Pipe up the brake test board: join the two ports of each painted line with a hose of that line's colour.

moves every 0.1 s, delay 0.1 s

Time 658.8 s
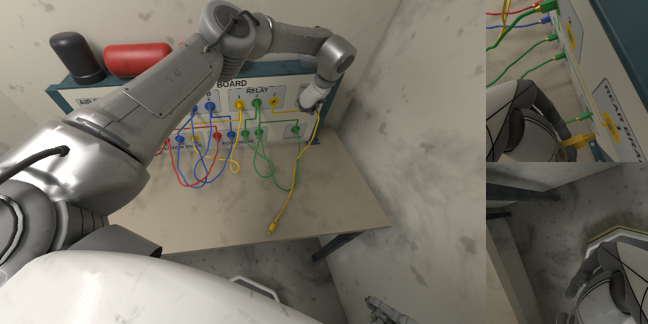C552 R578647250437524574525596490009t517533622i518569624m507547580r489544571e599589131 L570608400556574537577437512001t518462622i519438623m507451568r489453560e489533345 E522552

L495500506t506480491
Lt506480491
Lt506480491
Lt506480491
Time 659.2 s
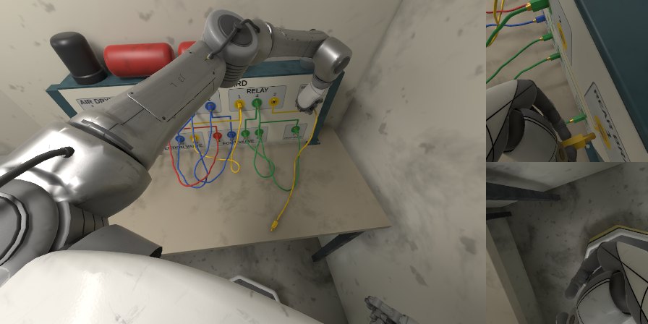C552 R579647250437524574525596490009t517533622i518569624m507547580r489544571e599589132 L570609403556574538576436511001t518462622i519438623m507451568r489453560e491536345 E522552

Lt506480491
L498499501t506480491
L497498501t506480491
Lt505480491
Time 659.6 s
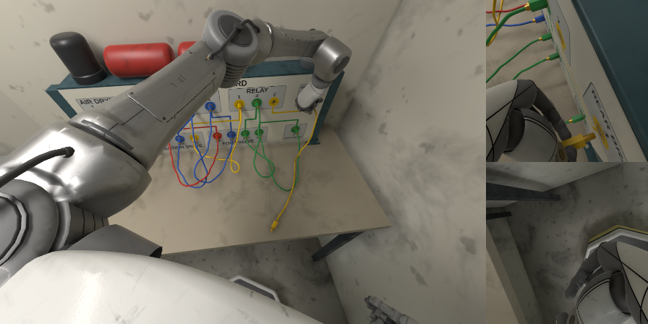C552 R579647250437524574525596490009t517533622i518569624m507547580r489544571e599589132 L570609404556574538576436511001t518462622i519438623m507451568r489453560e491536345 E522552

L498498500t505484494i503516490
Lt504490497i502511494m500500499r500500499
Lt504492497
Lt505491497
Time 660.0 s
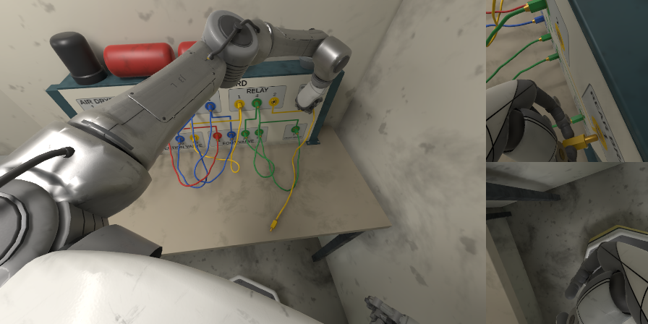C552 R579647250437524574525596490009t517533622i518569624m507547580r489544571e599589132 L570609404556574538576436511001t518462623i520438623m507451567r489453559e491536345 E522552

Lt505491497i501510495
Lt505491497m500500501r500500501
Lt505491497
Lt505491497
Lt505491497
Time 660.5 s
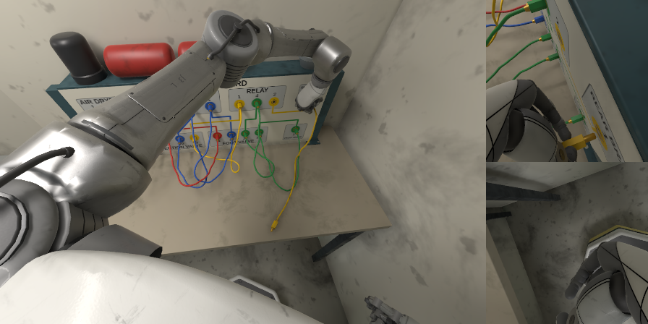C552 R579647250437524574525596490009t517533622i518569624m507547580r489544571e599589132 L570609404556574538576436511002t517462623i519438623m507451568r489453560e491536345 E522552

Lt505491497
Lt505491497
L497499500501499500500t505491497
L497498502502498500500t505491497
L497498503t505491497
L498499502t505491497
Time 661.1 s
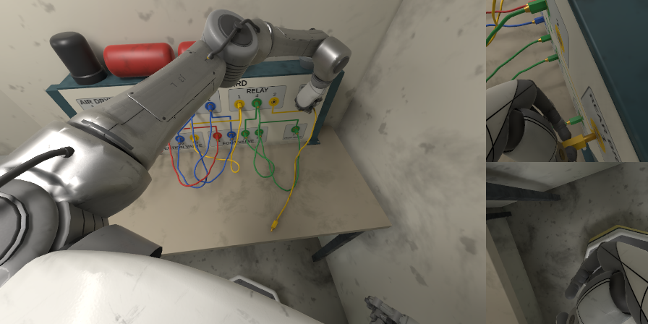C552 R579647250437524574525596490009t517533622i518569624m507547580r489544571e599589132 L569609405555573540576436511002t517462623i519438623m507451568r489453560e491536345 E522552

L498499503t505491497
L498499503t505491497
L498499503t505491497
L498499503t505491497
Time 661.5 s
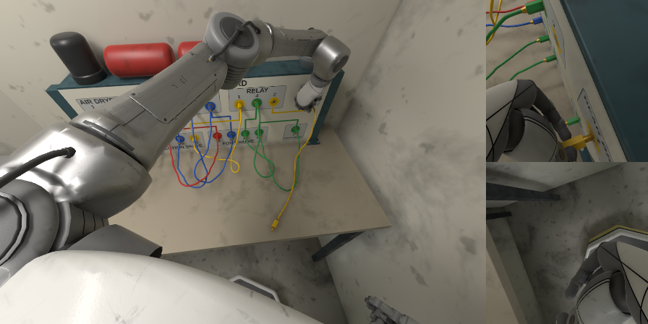C552 R579647250437524574525596490009t517533622i518569624m507547580r489544571e599589132 L569609406555573540576436511002t517462623i519438623m507451568r489453560e492537344 E522552

Lt505490496i502511494
L497499501t505488496i503513493
Lt505485495i503515492
Lt505483494i503517490
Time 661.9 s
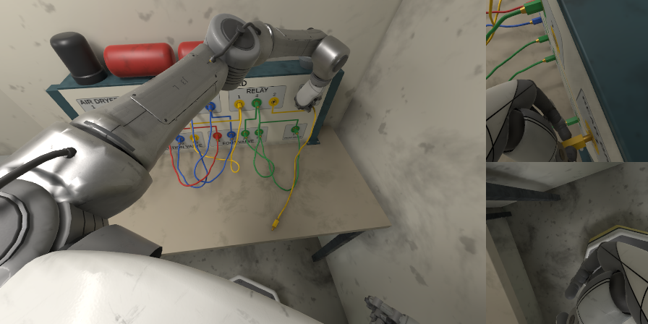C552 R579647251437524574525596490009t517533622i518569624m507547580r489544571e599589132 L569609407555573540576436511001t518462623i520438623m507451568r489453560e492537345 E522552

Lt505482492i503519488
Lt506480491i504521487
Lt505480491
Lt506480491i504520487
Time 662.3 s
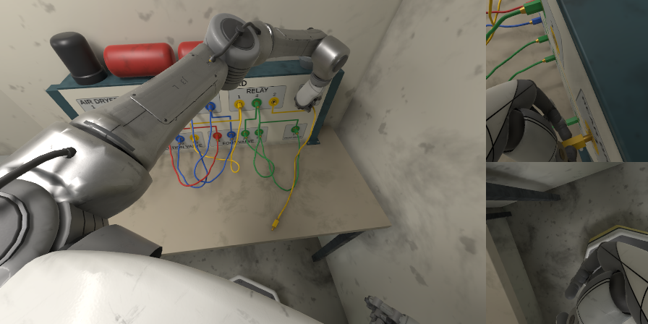C552 R579647250437524574525596490009t517533622i518569624m507547580r489544571e599589132 L569609407555573540576436511001t518462623i519439623m507451568r489453560e492537344 E522552

Lt506480491
Lt506480491
Lt506480491
Lt506480491
L498499500501499500500t506473487i506526482m500501500
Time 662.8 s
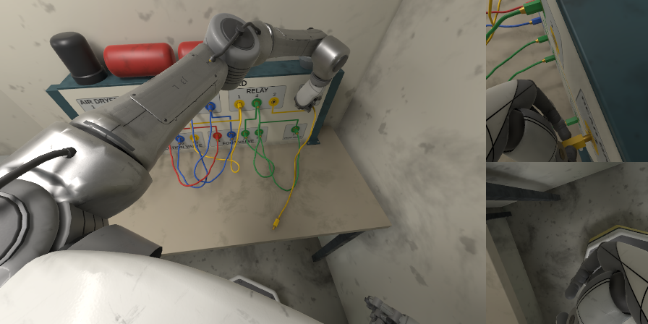C552 R579647250437524574525596490009t517533622i518569624m507547580r489544571e599589132 L569609407555573540576436511001t518462623i519439623m507451568r489453560e492537344 E522552

L498499501505495500500t507467482i508530476
L498499503508494501500t507466481i508532475
L497499506505496501500
L495498510
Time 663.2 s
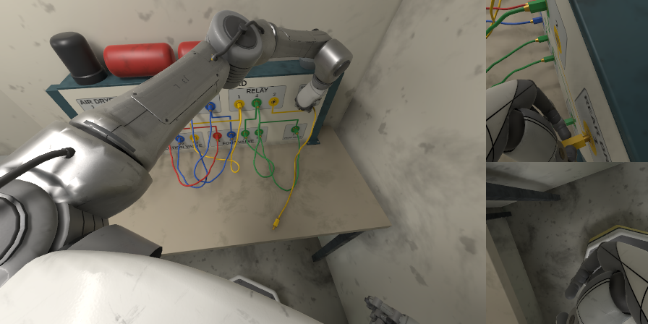C552 R578647250437524574525596490009t517533622i518569624m507547580r489544571e599589132 L569609408553570548576436511000t518461623i519438623m507452568r489453560e493536344 E522552

L494498514
L494499517501499500500
Lt505466480i508532476
L496500509t505467481
